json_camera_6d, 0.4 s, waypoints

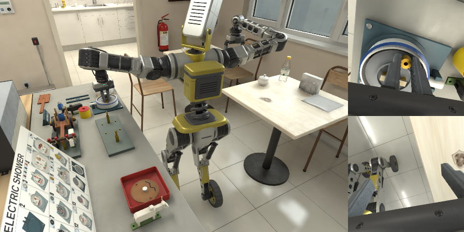R 400 -422 1491, 1 84 54, 94 -19 29, 110. L -405 -98 1318, 1 84 54, -85 29 -44, 16. Base. Camera 697, -1 -84 -54
{"right": {"position": [0.400, -0.422, 1.491], "rotation": [-0.345, -0.507, 0.790, 0.938, -0.192, 0.288], "gripper": 0.110}, "left": {"position": [-0.405, -0.098, 1.318], "rotation": [0.528, 0.457, -0.716, -0.849, 0.291, -0.440], "gripper": 0.016}, "base": [0.000, 0.000, 0.000]}

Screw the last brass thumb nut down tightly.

{"right": {"position": [0.400, -0.422, 1.491], "rotation": [-0.345, -0.507, 0.790, 0.938, -0.192, 0.287], "gripper": 0.110}, "left": {"position": [-0.406, -0.098, 1.318], "rotation": [0.953, 0.159, -0.257, -0.302, 0.518, -0.800], "gripper": 0.031}, "base": [0.000, 0.000, 0.000]}
